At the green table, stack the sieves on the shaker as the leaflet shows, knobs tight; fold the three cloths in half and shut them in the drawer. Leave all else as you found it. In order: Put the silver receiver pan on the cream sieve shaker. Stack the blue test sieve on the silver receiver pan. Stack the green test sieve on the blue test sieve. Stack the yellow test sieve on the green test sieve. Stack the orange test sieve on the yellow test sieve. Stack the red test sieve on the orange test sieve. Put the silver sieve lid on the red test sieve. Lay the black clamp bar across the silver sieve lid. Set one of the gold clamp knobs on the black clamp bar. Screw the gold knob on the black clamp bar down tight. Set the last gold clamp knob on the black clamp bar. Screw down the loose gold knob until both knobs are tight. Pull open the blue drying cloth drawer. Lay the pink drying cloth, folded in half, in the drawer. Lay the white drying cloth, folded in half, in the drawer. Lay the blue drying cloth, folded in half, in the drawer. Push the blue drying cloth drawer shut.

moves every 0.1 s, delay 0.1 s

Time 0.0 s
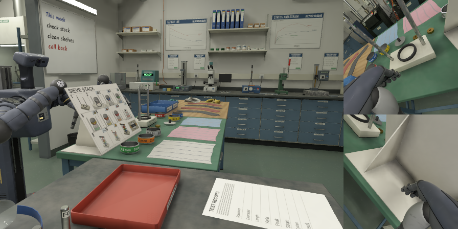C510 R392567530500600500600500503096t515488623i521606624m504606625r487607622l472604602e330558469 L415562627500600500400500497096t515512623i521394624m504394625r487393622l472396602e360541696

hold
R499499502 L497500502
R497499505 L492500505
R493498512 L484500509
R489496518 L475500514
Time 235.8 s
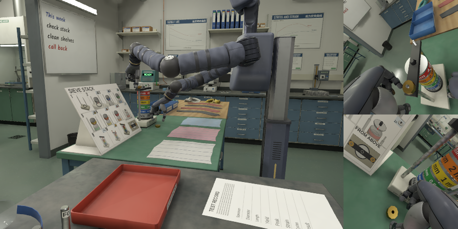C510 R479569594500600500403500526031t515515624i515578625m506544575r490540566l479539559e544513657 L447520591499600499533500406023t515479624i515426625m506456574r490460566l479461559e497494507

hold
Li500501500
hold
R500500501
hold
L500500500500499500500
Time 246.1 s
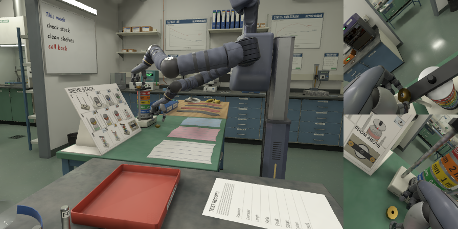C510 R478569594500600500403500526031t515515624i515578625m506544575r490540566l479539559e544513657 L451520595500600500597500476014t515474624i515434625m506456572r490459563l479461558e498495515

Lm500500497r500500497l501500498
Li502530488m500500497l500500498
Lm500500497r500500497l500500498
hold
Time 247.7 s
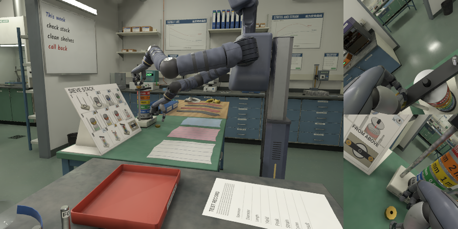C510 R478570595501600499404501526031t515515624i515578625m506544575r490540566l479539559e545513657 L451520598500600501596500470000t524451617i516443623m506455562r490457556l478458551e498495515

R502498497 Lt494499500i503518492
L501498487t493509504i501508497m500500502r500501502l500501501
L501497488t492523506i499490501m500501504r500501504l501502506
R502498496 L502496490t492531507i499479502m500501507r500502508
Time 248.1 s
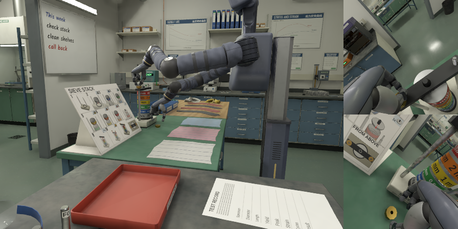C510 R478570595500600499403501526031t515515624i515578625m506544575r490540566l479539559e544513657 L451520598500600501596500471000t524451617i516442624m506456563r490458557l478459552e498495515

L502496493t491533506i499478501r500501504
R501499499 L501498496t488534505i500484501r500500502
L499496501i500495500m500500505r500500502l500500502
R499501503 L499494504t499504500i500501500m500500505
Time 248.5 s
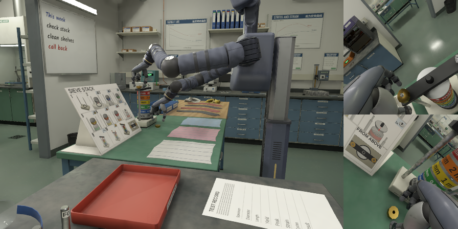C510 R479569593500600500403500526031t515515624i515578625m506544575r490540566l479539559e544513657 L451518596500600500596500473034t514487624i515419625m506456570r490459563l479460557e498494515

L501493504500501500500t501497500r500500502
L502491501t502495500r500500502l500500501
R501499499 L500491499r500501501
L499493499r500501501
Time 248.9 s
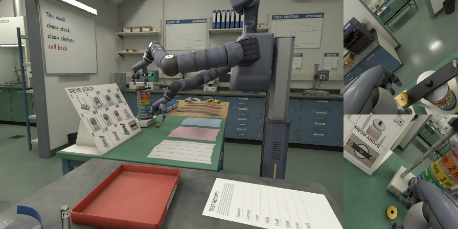C510 R479569594500600500403500526031t515515624i515578625m506544575r490540566l479539559e544513657 L452515598500600500596500472033t515486624i515421625m506456574r490459565l478460559e497493517

R500500499 L499494499500499500500l501501501
L500495499
hold
hold
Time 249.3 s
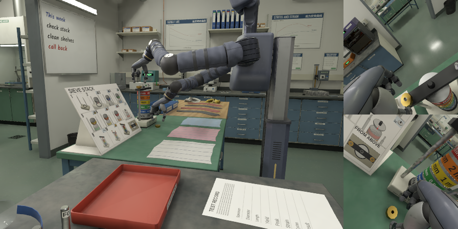C510 R479569594500600500403500526031t515515624i515578625m506544575r490540566l479539559e544513657 L451513597500600500596500472032t515486624i515421625m506456574r490460566l479461560e497491517

L500499500
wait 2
R500500500
Lt500503501i501495501m500500505
Lt500512502i503489502m499494525
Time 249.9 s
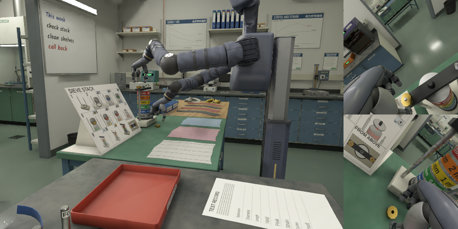C510 R479569594500600500403500526031t515515624i515578625m506544575r490540566l479539559e544513657 L451512597500600500596500472032t515486624i515421625m506456575r490460566l479461560e497491517

Lt500520500i505480500m498469545
Lt500522498i505483499m501443543
Li503489498m502444525
Li503493498m500465505
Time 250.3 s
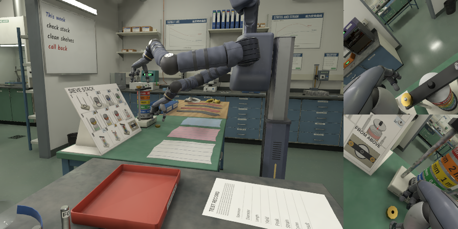C510 R479569594500600500403500526031t515515624i515578625m506544575r490540566l479539559e544513657 L451512597500600500596500472085t515508624i521399626m506416625r490460566l479461560e497491517

Lm500487499
hold
Lt500495501i500503501m500501500
Lt500486501i500514501m500511500
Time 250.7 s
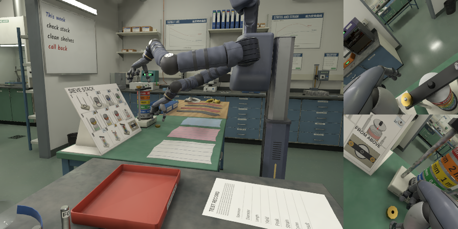C510 R479569594500600500403500526031t515515624i515578625m506544575r490540566l479539559e544513657 L451512597500600500596500473096t515512623i524394624m506394625r490460566l479461560e497491517

L500501499t500485501i500516501m500512500
L500502498t500488500i500512500m500512500
L500504497500499500500t500488500i500512500m500512500
L499505497t500494500i500511500m500512500
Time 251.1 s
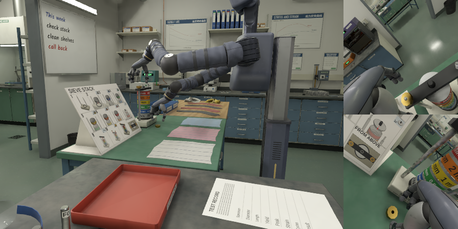C510 R479569594500600500403500526031t515515624i515578625m506544575r490540566l479539559e544513657 L451513597500600500596500473071t515495624i524411625m506408625r490460566l479461560e497492517

L499505497500499500500t500494500i500505500m500511500
L499504498500499500500t500496500i500503500m500505500
L500504498500499500500m500503500
L500505498t500497500i500503500m500502500l500500499
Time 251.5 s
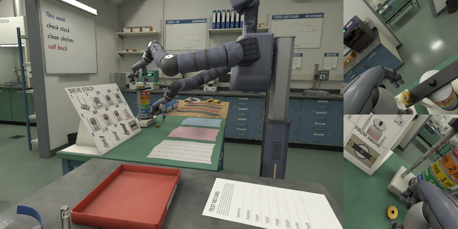C510 R479569594500600500403500526031t515515624i515578625m506544575r490540566l479539559e544513657 L451515596500600500597500474053t515487625i524419625m506420625r490460566l479461560e497493516

L500505498t500501500i500501500m500501500
L500505499t500499500
L500506500
L500506500l500500501
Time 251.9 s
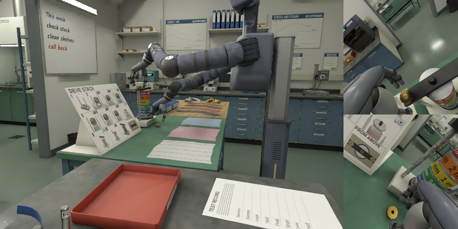C510 R479569594500600500403500526031t515515624i515578625m506544575r490540566l479539559e544513657 L451518595500600500597500475050t515486625i523421625m506421625r490460566l479461559e497494515

L500505500
L500504500
hold
L500501500
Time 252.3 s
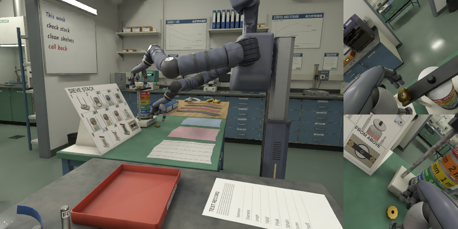C510 R479569594500600500403500526031t515515624i515578625m506544575r490540566l479539559e544513657 L451520595500600500597500475050t515486625i524421625m506421625r490460566l478461560e498496515

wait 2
Lt500498500i500502500m500502500
Lt500490500i500510500m500510500
Lt500488500i500512500m500512500
Lt500489500i500512500m500512500
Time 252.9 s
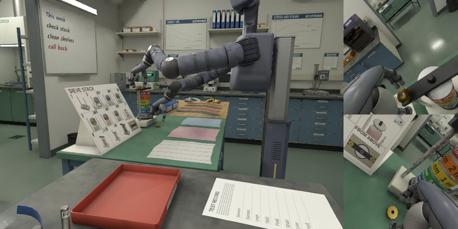C510 R479569594500600500403500526031t515515624i515578625m506544575r490540566l479539559e544513657 L451520595500600500597500475044t515483625i524424625m506424625r490460566l478461560e498496515

Lt500489500i500511500m500511500
Lt500502500i500503500m500505500
Lt500494498i499503499m500502498l500500499
Lt501484495i499506497m500506496r500500497l501500498
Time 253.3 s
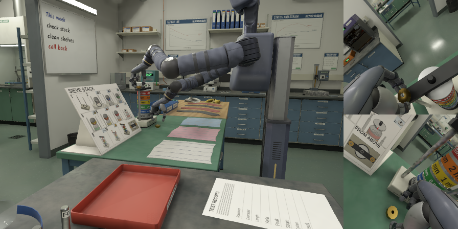C510 R479569594500600500403500526031t515515624i515578625m506544575r490540566l479539559e544513657 L451520595500600500597500475026t515476625i524434626m506435627r490460566l478461560e498496515

Lt502476492i499510496m500509495l501500497
Lt502477493i499511497r500500497
Lt502482495i498510498m499509497r500500497l501499497
Lt502485496i498509498m499508498r500500497
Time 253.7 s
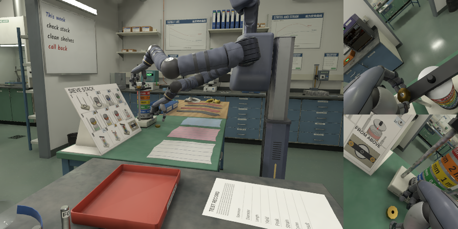C510 R479569594500600500403500526031t515515624i515578625m506544575r490540566l479539559e544513657 L451520595500600500597500475024t515473624i524434625m507435625r490460563l479461557e498496515

Lr500500497l501499498
Lt503483495m500508497r500500497l500500498
Lt503484496l500500498
Lt503482495r500499497l500500498
Lt503480494i499511497m500509496l500499498
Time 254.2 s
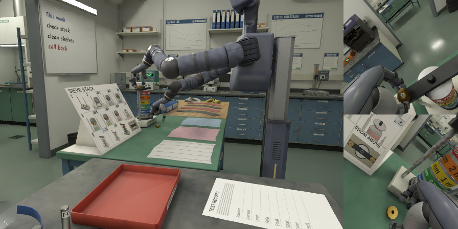C510 R479569594500600500403500526031t515515624i515578625m506544575r490540566l479539559e544513657 L451520595500600500597500475024t515474624i524434626m506435625r490460559l479460553e498496515

Lt504477493i498512496m499510496
L500499500500501500500r499499499
L500499500500503500500t503480494i498510497m500509496l500499499
L500499500500505500500t504477493i499511497m500510496r500499499
L501499500500506500500t503478493r500498499
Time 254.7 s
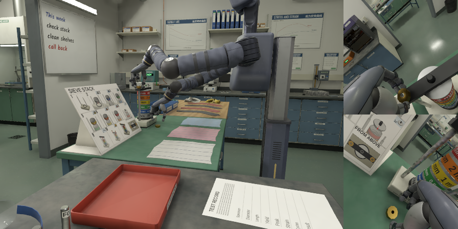C510 R479569594500600500403500526031t515515624i515578625m506544575r490540566l479539559e544513657 L451520595500600500596500472024t515474624i523435625m506436625r490459557l478459551e498496514

L501499500500506500500t502484496i499508498m500506498
L501499500500505500500
L501499501500505500500i499509497
L501499501500506500500i499510497
